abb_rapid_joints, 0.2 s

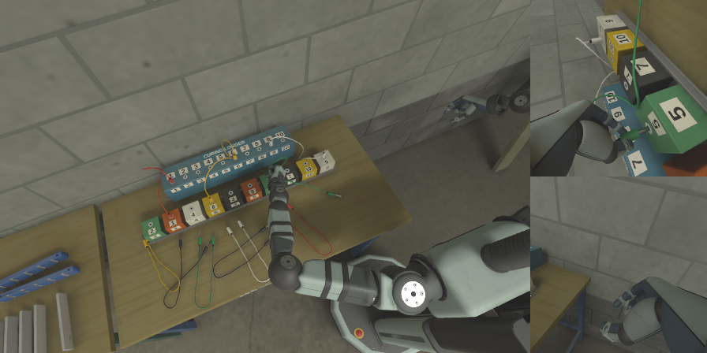R joints 159 17 -34 109 -45 -16 6, 505 -306 1074, 7 57 -82, 99 -14 -1, 15, tips 13 20 104, 12 59 106, 6 36 62, -8 34 55. L joints 111 65 45 95 5 8 -140, 626 365 915, 67 38 -64, -50 86 -2, 2, tips 11 -29 104, 13 -49 105, 6 -37 56, -8 -33 51. Torso joints 703. Base. Camera 113 517 1915, 45 -12 -89, -36 -93 -6
T_ROB_R: MoveAbsJ [159.2,17.4,-34.4,108.6,-45.0,-15.7,5.8], vmax, fine, tool0;
T_ROB_R: g_MoveTo 15.3;
T_ROB_R: Set_thumb [12.5,19.8,104.4];
T_ROB_R: Set_index [12.5,59.3,105.5];
T_ROB_R: Set_middle [5.6,36.1,61.8];
T_ROB_R: Set_ring [-8.4,33.9,55.3];
T_ROB_L: MoveAbsJ [110.8,64.6,45.3,94.5,5.0,8.2,-139.9], vmax, fine, tool0;
T_ROB_L: g_MoveTo 1.6;
T_ROB_L: Set_thumb [11.4,-29.0,104.1];
T_ROB_L: Set_index [13.1,-49.3,105.4];
T_ROB_L: Set_middle [5.5,-37.1,56.0];
T_ROB_L: Set_ring [-8.2,-33.5,50.7];
Set_torso [702.7];
Set_base [0.0,0.0,0.0];

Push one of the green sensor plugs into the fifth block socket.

T_ROB_R: MoveAbsJ [159.1,17.4,-34.3,108.5,-44.9,-15.7,6.0], vmax, fine, tool0;
T_ROB_R: g_MoveTo 15.1;
T_ROB_R: Set_thumb [12.5,19.2,104.8];
T_ROB_R: Set_index [12.4,59.0,105.5];
T_ROB_R: Set_middle [5.6,36.2,62.0];
T_ROB_R: Set_ring [-8.4,34.2,55.1];
T_ROB_L: MoveAbsJ [109.9,64.4,44.9,94.0,4.3,8.0,-140.0], vmax, fine, tool0;
T_ROB_L: g_MoveTo 0.0;
T_ROB_L: Set_thumb [14.8,-48.7,96.7];
T_ROB_L: Set_index [17.2,-28.9,96.7];
T_ROB_L: Set_middle [5.5,-37.1,54.2];
T_ROB_L: Set_ring [-8.2,-33.5,48.8];
